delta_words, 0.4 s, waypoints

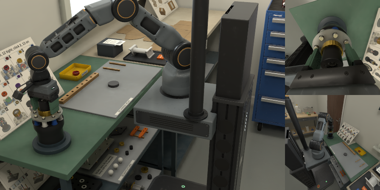R -366 645 1133, 0 100 0, -91 0 42, 68. Base. Camera 1626, -1 47 88, 100 3 0

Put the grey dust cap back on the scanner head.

R right 4 up 65 away 6 tipaway 0 B500500500
